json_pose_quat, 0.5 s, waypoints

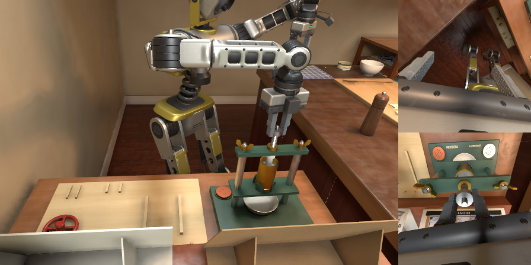R 504 -187 319, 0 0 -100, 47 88 0, 29. L 318 256 411, 0 0 -100, 0 -100 0, 110. Base. Camera 775 -802 703, -57 63 -54, 72 69 5
{"right": {"position": [0.504, -0.187, 0.319], "rotation": [0.001, 0.241, 0.970, 0.001], "gripper": 0.029}, "left": {"position": [0.318, 0.256, 0.411], "rotation": [0.000, 1.000, 0.001, 0.000], "gripper": 0.110}, "base": [0.000, 0.000, 0.000]}

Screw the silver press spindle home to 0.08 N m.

{"right": {"position": [0.503, -0.187, 0.319], "rotation": [0.000, 0.715, 0.699, 0.001], "gripper": 0.020}}
